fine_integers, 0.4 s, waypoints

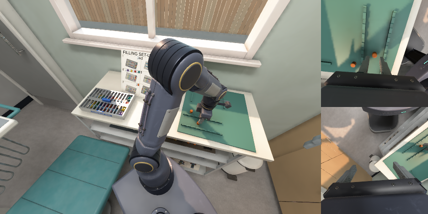R 413 -168 309, 0 0 -100, 0 100 0, 110. L 419 194 62, -1 0 -100, -79 -61 0, 30. Base. Head 52 52. Camera 19 59 621, 38 49 -78, 78 -62 0
41289,-16761,30919,-7,-31395,-5,11000,41909,19355,6235,28157,-13900,-88,2966,0,0,0,8993,9011

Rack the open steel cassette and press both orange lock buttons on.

41306,-16772,30911,-8,-31406,15,11000,41849,19335,4956,28152,-13897,-72,2966,4,-5,1,8991,9011
